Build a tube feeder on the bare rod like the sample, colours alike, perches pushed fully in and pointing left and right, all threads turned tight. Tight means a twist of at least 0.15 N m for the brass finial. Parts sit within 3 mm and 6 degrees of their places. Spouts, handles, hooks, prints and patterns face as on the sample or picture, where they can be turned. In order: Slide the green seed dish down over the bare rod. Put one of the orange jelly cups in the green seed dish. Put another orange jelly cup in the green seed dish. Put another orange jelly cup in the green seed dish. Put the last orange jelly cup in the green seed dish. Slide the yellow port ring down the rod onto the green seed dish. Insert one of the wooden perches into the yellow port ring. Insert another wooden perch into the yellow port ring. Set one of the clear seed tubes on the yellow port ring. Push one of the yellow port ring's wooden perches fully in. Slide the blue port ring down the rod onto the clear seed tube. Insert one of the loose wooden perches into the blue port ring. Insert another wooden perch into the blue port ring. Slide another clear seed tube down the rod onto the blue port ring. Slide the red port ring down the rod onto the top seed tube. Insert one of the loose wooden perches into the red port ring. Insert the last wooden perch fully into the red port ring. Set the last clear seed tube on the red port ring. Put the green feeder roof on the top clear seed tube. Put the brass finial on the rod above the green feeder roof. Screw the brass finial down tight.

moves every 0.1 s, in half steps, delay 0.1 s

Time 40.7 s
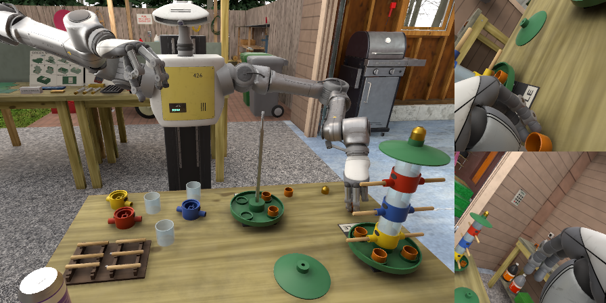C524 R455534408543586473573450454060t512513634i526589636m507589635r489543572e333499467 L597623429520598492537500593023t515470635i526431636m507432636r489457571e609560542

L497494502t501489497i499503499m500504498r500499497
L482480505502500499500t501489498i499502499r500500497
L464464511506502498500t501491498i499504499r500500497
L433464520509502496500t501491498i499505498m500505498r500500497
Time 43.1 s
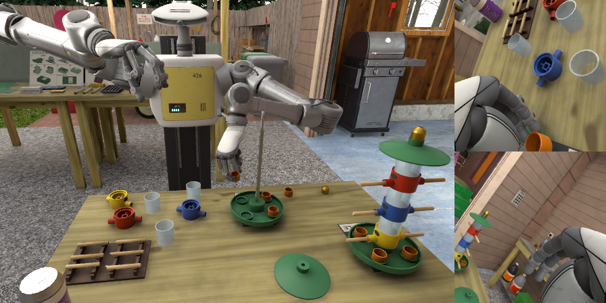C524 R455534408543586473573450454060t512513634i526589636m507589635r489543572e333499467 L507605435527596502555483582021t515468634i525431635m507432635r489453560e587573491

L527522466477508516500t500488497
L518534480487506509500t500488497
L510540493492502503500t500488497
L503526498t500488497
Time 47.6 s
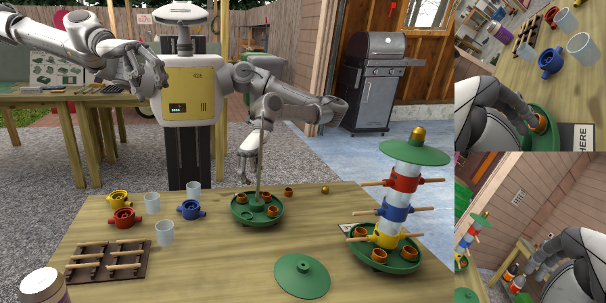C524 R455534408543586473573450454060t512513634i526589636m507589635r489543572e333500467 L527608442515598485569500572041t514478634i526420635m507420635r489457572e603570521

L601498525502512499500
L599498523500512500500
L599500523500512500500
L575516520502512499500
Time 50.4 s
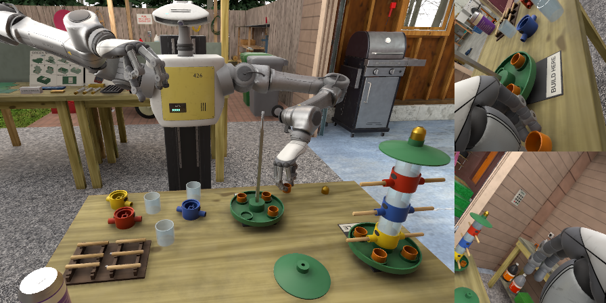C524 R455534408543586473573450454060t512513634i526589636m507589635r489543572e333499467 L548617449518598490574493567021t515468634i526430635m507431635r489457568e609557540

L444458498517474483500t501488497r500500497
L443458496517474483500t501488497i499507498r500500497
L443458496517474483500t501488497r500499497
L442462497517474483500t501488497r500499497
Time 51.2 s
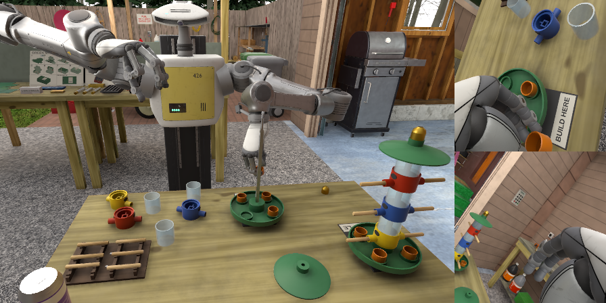C524 R455534408543586473573450454060t512513634i526589636m507589635r489543572e333499467 L518603447534591525535464587021t515469634i526431635m507431635r489455561e592564494

L422496477497468500500t501488497r500498499e440478415
L437498466493470500500t501488497e446470430
L464504452487472502500t501488497e464478457
L488504438481472504500t501488497e479496478
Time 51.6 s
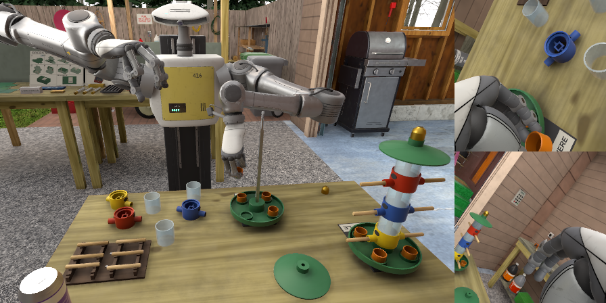C524 R455534408543586473573450454060t512513634i526589636m507589635r489543572e333499467 L506603440529592527516468593021t515469634i526431635m507431635r489453560e580558479

L510506427476474505500t501488497e490510493
L524508419472476502500t501488497
L530508418471476501500t501488497
L531508419472476502500t501488497
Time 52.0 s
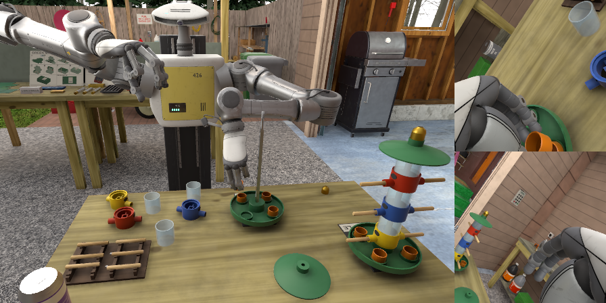C524 R455534408543586473573450454060t512513634i526589636m507589635r489543572e333499467 L509605422523596515498485599021t515469634i526431635m507431635r489453560e578561477

L528514429475480503500t501488497
L522522445478484501500t501488497
L514532468t501488497
L507538490494498499500t501488497
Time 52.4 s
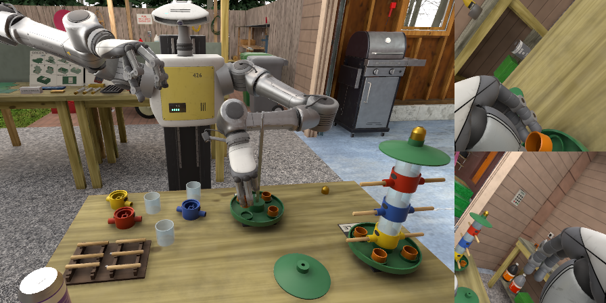C524 R455534408543586473573450454060t512513634i526589636m507589635r489543572e333499467 L513610409521598504486499599021t515469634i526431635m507431635r489453560e576566477

L504526502t501488497e502514506
Lt501488497e501502502
Lt501488497
L501500502t501488497
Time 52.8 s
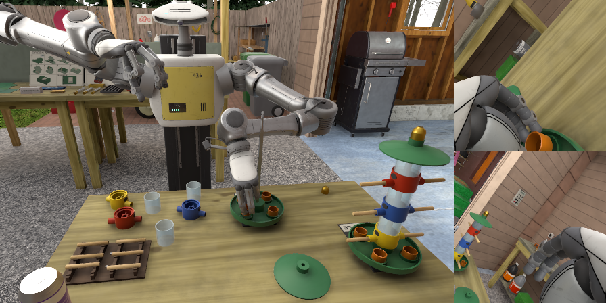C524 R455534408543586473573450454060t512513634i526589636m507589635r489543572e333499467 L513613409521598503486500599021t515469634i526431635m507431635r489453560e577567478

L501500502t501488497
L502504503500500503500t501488497
L502508503498500504500t501488497i499506499
L504510502t501488497
L504510502t501488496i499506498
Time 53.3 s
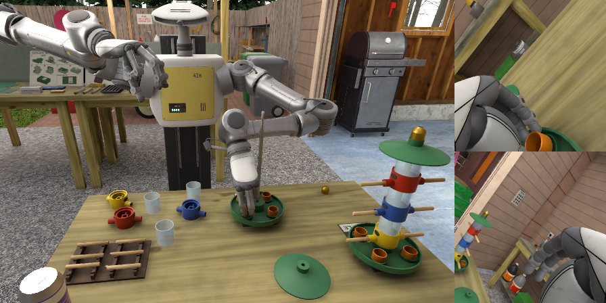C524 R455534408543586473573450454060t512513634i526589636m507589635r489543572e333499467 L514615409519598503486500599021t515469634i526431636m507431635r489453560e577569479

L501510502t501488497
L500508503t501488497
L500504503t501487497
Lt501487497i499505499
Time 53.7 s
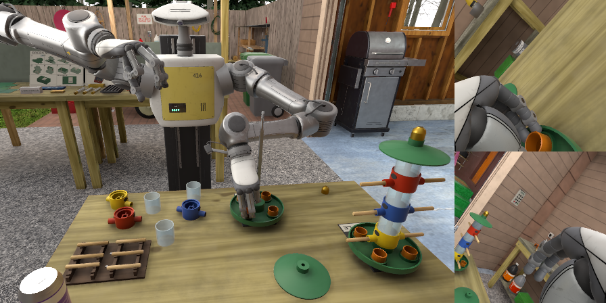C524 R455534408543586473573450454060t512513634i526589636m507589635r489543572e333499467 L514617409520598502486500599021t515469634i526432635m507432635r489453560e577570479

Lt501487497
Lt501487497
Lt501490498i499504499m499505498
Lt500497499i500501499m500502499
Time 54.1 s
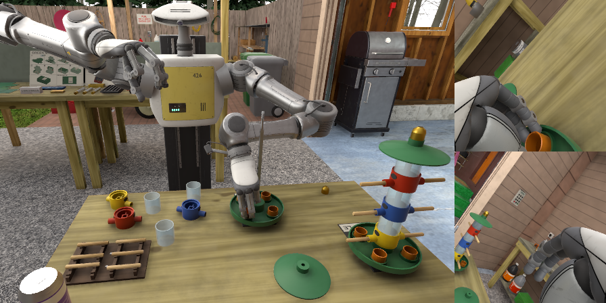C524 R455534408543586473573450454060t512513634i526589636m507589635r489543572e333499467 L514617409519598502486500599021t515469634i526432635m507432635r489453560e577570479

L501498502t500501500i500499500m500499500
hold
Li500499500m500499500
Lt500500499i500498500m500499500
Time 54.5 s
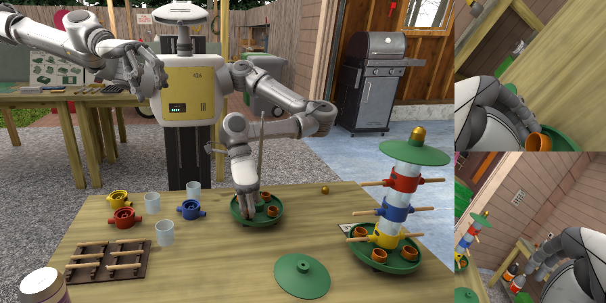C524 R455534408543586473573450454060t512513634i526589636m507589635r489543572e333499467 L514617409519598502486500599024t515471634i525431635m507431635r489453560e577570479

Lt500502500i500496500m500497500
Lt499506500i500491501m500492500r500502503
L500492500t499506500i500489501m500493500r500503507
L500476500t500503500i501489501m500496500r500503507
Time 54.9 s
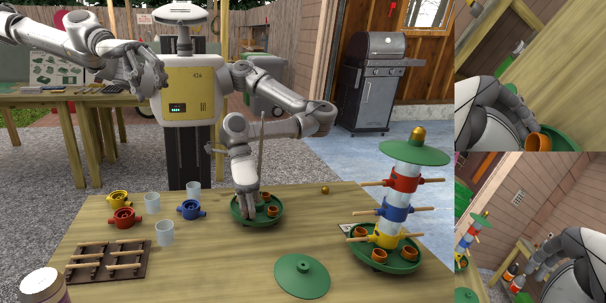C524 R455534408543586473573450454060t512513634i526589636m507589635r489543572e333499467 L514616409519598502486500599035t514476634i525427635m507424635r489455564e577570479

L490462502501502502500t500499500i501491501r500501506
L463456509500506507500t500502500m500497500r500500504
L433456516500510514500t499506500i500496500m500493500r500500503e479488478
L413462520503512518500t498509500i500494500m500491500e470494472
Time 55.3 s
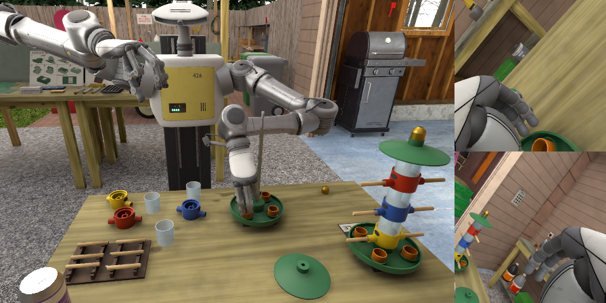C524 R455534408543586473573450454060t512513634i526589636m507589635r489543572e333499467 L508609410516599502489500599042t514477634i526418636m507421636r489456570e575567476

L403466519502514520500t498510500i500492500m500490500e464500469
L401470519502514520500t499509500i500492500m500491500e462506470
L402474520502514520500e458510471
L403478522502516520500e457512474
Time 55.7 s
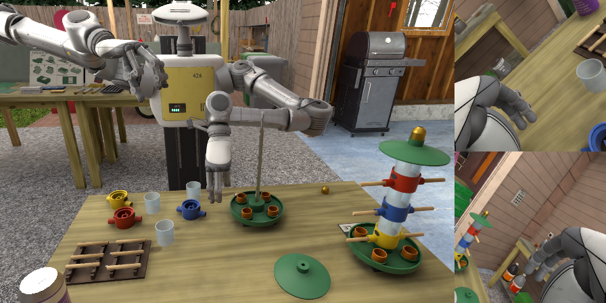C524 R455534408543586473573450454060t512513634i526589636m507589635r489543572e333499467 L487602414502600503499497600064t512489634i526409636m507409636r489456571e567567470

L402484520501516522500e457518477
L403492519501514522500e453524479
L403502519502514520500e453530482
L402508520502516520500e450536484
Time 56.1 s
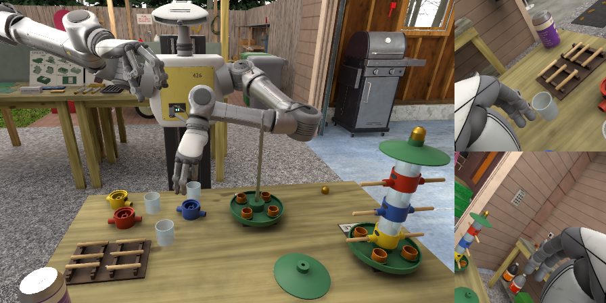C524 R455534408543586473573450454060t512513634i526589636m507589635r489543572e333499467 L464600419487599505511496599067t512491634i526407636m507407636r489456571e556572465

L402514520501516522500e448540488
L403520519501514522500e449546494
L402526520502514523500e446546496
L402528520502514523500
